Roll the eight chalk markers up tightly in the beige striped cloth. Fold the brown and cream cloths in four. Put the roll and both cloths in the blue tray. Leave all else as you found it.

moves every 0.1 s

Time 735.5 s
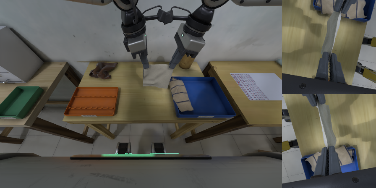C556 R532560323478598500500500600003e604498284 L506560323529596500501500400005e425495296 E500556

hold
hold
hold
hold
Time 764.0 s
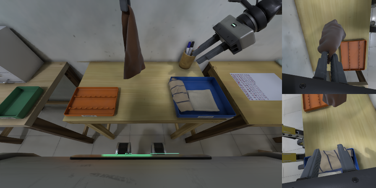C556 R552550323436577499499500600036e624513262 L489519338500600509466509406009e433486294 E500556

hold
hold
hold
hold
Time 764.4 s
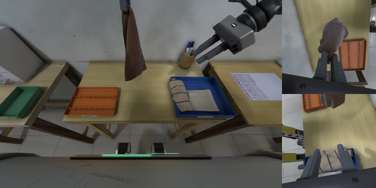C556 R552550323436577499499500600036e624513262 L489519338500600509466509406009e433486294 E500556

hold
hold
hold
hold
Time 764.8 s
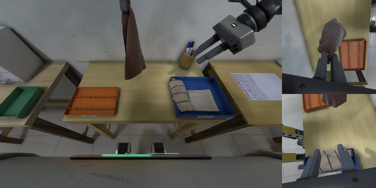C556 R552550323436577499499500600036e624513262 L489519338500600509466509406009e433486294 E500556

hold
hold
hold
hold
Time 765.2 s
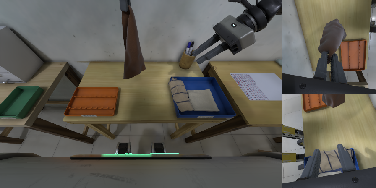C556 R552550323436577499499500600036e624513262 L489519338500600509466509406009e433486294 E500556

hold
hold
hold
hold
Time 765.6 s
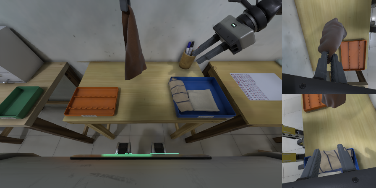C556 R552550323436577499499500600036e624513262 L489519338500600509466509406009e433486294 E500556

hold
hold
hold
hold
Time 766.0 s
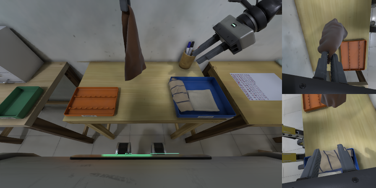C556 R552550323436577499499500600036e624513262 L489519338500600509466509406009e433486294 E500556

hold
hold
hold
hold
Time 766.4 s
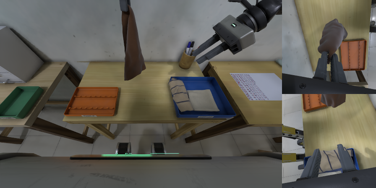C556 R552550323436577499499500600036e624513262 L489519338500600509466509406009e433486294 E500556

hold
hold
hold
hold
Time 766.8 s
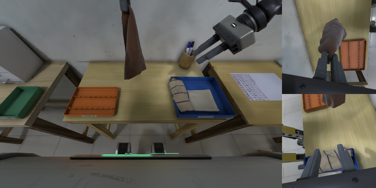C556 R552550323436577499499500600036e624513262 L489519338500600509466509406009e433486294 E500556

hold
hold
hold
hold
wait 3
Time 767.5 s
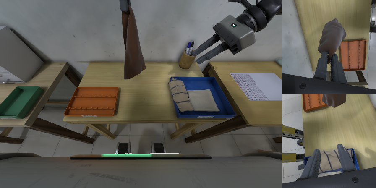C556 R552550323436577499499500600036e624513262 L489519338500600509466509406009e433486294 E500556

hold
hold
hold
hold
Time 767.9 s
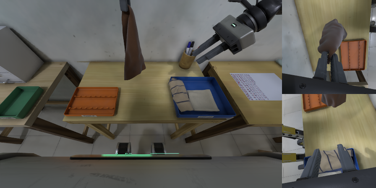C556 R552550323436577499499500600036e624513262 L489519338500600509466509406009e433486294 E500556

hold
hold
hold
hold
hold
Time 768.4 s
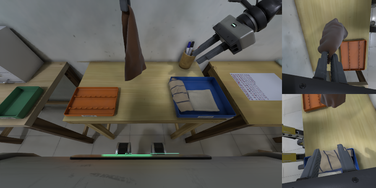C556 R552550323436577499499500600036e624513262 L489519338500600509466509406009e433486294 E500556

R500500500500500502519 L500499500500504501500
R499501500500500503500 L501498501501509501500
R499502500500501503500 L502497501501512501500
R498502500500501503500 L501498501501512501500
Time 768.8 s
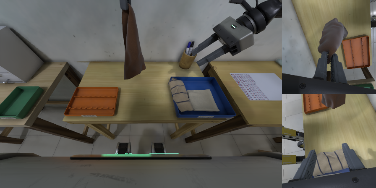C556 R551550323433574500500500600055e625514261 L489518339500599510454509412009e433486294 E500556

R498502500500500504500 L501498501501512501500
R498502500500499504500 L501497501501512501500
R498502500500500503500 L501497501501511502500
R497503500500500503500 L501498500501511502500
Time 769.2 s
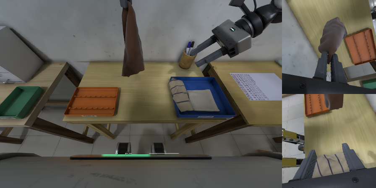C556 R551551323430571499500500600055e625515261 L490517339500599512441509420010e434486294 E500556

R497503500500500503500 L501498500501512501500
R497503500500500504500 L500497501501512501500
R497503500501500504500 L500497501501511501500
R497503500500500503500 L501498501501511502500
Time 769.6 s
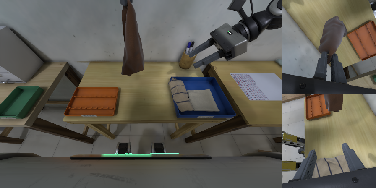C556 R549553323426567500500500600055e626516260 L490516339500599513427509433010e434486294 E500556

R497503500500500503500 L501498501501512502500
R496503500500500503500 L501498501501512501500
R496503500500500504500 L501497501501511501500
R496503500500500504500 L501497501501510502500
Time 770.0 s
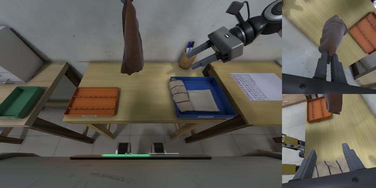C556 R548554323423564499499500600055e626517261 L490515340500599515417508445010e434486294 E500556

R497504500500500504500 L501497501500511502500
R496504500500500504500 L501498500500511502500
R495504501500500504500 L501498501501511501500
R495505501500500504500 L501498501501511501500
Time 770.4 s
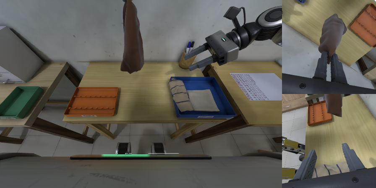C556 R545556323419558499499500600055e626519261 L491514340500599516408506461010e435486294 E500556

R494505501500500504500 L501497501501510502500
R494505501500500504500 L501497501501510502500e502496498
R494505501500500504500 L501497501501511502500e501493496
R494505501500501504500 L500497501500511502500e500492494
